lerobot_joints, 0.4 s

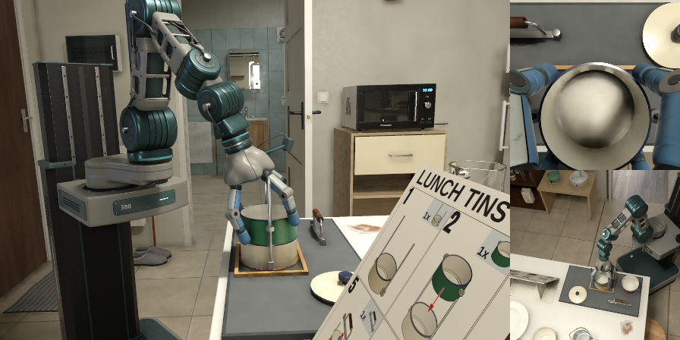R joints -14 15 8 131 -17 27 94, 562 123 100, 22 25 -94, 10 -97 -23, 125, tips 0 -72 157, 72 0 157, 0 72 158, -72 0 158. Torso joints 524. Camera 1129 -415 349, -73 66 -18, 67 74 -3
{"j1.pos": -14.2, "j2.pos": 15.2, "j3.pos": 8.5, "j4.pos": 131.3, "j5.pos": -16.5, "j6.pos": 26.5, "j7.pos": 94.2, "grip.pos": 78, "thumb_x.pos": 0.0, "thumb_y.pos": -72.3, "thumb_z.pos": 157.4, "index_x.pos": 72.4, "index_y.pos": 0.0, "index_z.pos": 157.4, "middle_x.pos": 0.0, "middle_y.pos": 71.8, "middle_z.pos": 157.7, "ring_x.pos": -71.8, "ring_y.pos": 0.0, "ring_z.pos": 157.6, "t1.pos": 524.4}

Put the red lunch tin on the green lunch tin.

{"j1.pos": -14.2, "j2.pos": 15.2, "j3.pos": 8.5, "j4.pos": 131.4, "j5.pos": -16.6, "j6.pos": 26.5, "j7.pos": 94.2, "grip.pos": 84, "thumb_x.pos": 0.0, "thumb_y.pos": -77.7, "thumb_z.pos": 157.4, "index_x.pos": 76.7, "index_y.pos": 0.0, "index_z.pos": 157.5, "middle_x.pos": 0.0, "middle_y.pos": 76.2, "middle_z.pos": 157.7, "ring_x.pos": -76.3, "ring_y.pos": 0.0, "ring_z.pos": 157.7, "t1.pos": 524.4}
